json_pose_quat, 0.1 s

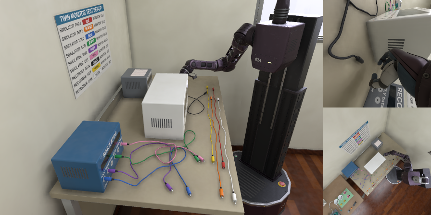R 346 -457 53, 45 -51 -74, 75 67 0, 16, tips 14 19 90, 14 60 91, 6 36 62, -8 34 55, -18 33 50. Base. Camera 1175 562 666, -51 -71 -49, -80 60 -4
{"arm": {"position": [0.346, -0.457, 0.053], "rotation": [0.331, 0.380, 0.850, -0.150], "gripper": 0.016, "thumb": [0.014, 0.019, 0.090], "index": [0.014, 0.060, 0.091], "middle": [0.006, 0.036, 0.062], "ring": [-0.008, 0.034, 0.055], "little": [-0.018, 0.033, 0.050]}, "base": [0.000, 0.000, 0.000]}

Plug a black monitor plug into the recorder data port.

{"arm": {"position": [0.345, -0.456, 0.055], "rotation": [0.339, 0.365, 0.855, -0.146], "gripper": 0.015, "thumb": [0.014, 0.021, 0.090], "index": [0.013, 0.059, 0.091], "middle": [0.005, 0.037, 0.063]}}
